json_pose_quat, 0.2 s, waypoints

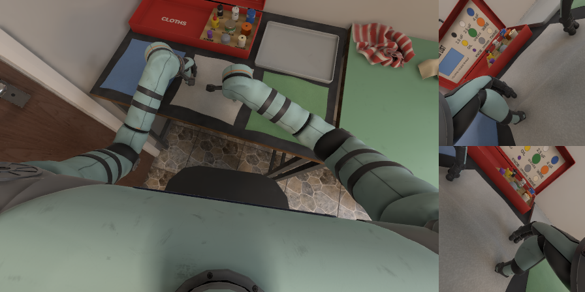R 488 4 12, 0 0 -100, 98 -18 0, 54, tips 12 7 104, 18 72 105, 3 76 105. L 525 184 13, 0 0 -100, -98 18 0, 37, tips 13 -18 105, 18 -60 105, 3 -75 106. Base. Head 8 66. Camera 106 9 549, 29 6 -95, 14 -99 -2
{"right": {"position": [0.488, 0.004, 0.012], "rotation": [0.000, 0.768, 0.641, 0.002], "gripper": 0.054, "thumb": [0.012, 0.007, 0.104], "index": [0.018, 0.072, 0.105], "middle": [0.003, 0.076, 0.105]}, "left": {"position": [0.525, 0.184, 0.013], "rotation": [0.001, -0.639, 0.769, -0.002], "gripper": 0.037, "thumb": [0.013, -0.018, 0.105], "index": [0.018, -0.060, 0.105], "middle": [0.003, -0.075, 0.106]}, "base": [0.000, 0.000, 0.000], "head": [0.140, 1.152]}

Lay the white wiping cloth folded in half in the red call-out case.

{"right": {"position": [0.488, 0.003, 0.009], "rotation": [0.001, 0.768, 0.641, 0.001], "gripper": 0.012, "thumb": [0.014, 0.039, 0.097], "index": [0.017, 0.052, 0.102], "middle": [0.003, 0.064, 0.104]}, "left": {"position": [0.525, 0.184, 0.011], "rotation": [-0.001, -0.639, 0.769, 0.000], "gripper": 0.021, "thumb": [0.013, -0.023, 0.105]}}
